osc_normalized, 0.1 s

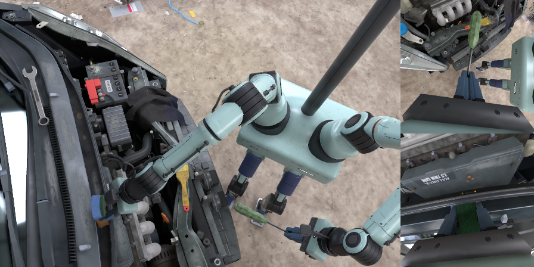R 529 -438 962, 42 -49 -76, 75 66 -1, 42. L 359 71 1004, -8 -50 -86, -100 3 8, 5. Camera 687 -155 1982, -45 -13 -89, -43 90 9

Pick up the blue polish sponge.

[0.026, 0.023, 0.000, 0.003, -0.002, -0.009, 0.15, 0.000, 0.000, 0.000, 0.000, 0.000, 0.000, 1.00]
